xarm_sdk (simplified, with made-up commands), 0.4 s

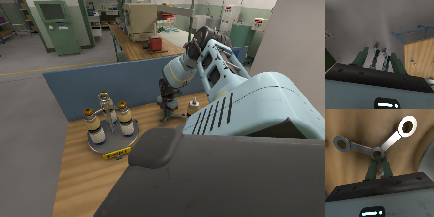R 361 -672 23, 0 1 -100, -96 27 1, 18. L 398 252 317, 0 1 -100, 31 -95 -1, 64. Base. Head -66 38. Camera 124 -80 576, 32 -72 -61, -91 -41 0
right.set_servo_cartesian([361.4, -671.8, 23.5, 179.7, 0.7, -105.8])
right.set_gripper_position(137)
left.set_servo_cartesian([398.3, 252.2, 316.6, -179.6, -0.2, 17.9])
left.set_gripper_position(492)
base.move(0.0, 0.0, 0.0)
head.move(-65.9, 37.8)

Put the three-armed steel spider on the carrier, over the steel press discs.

right.set_servo_cartesian([355.2, -666.4, 111.7, 179.7, 0.4, -105.8])
right.set_gripper_position(2)
left.set_servo_cartesian([397.8, 252.9, 316.8, -179.7, -0.2, 17.9])
base.move(0.0, 0.1, 0.0)
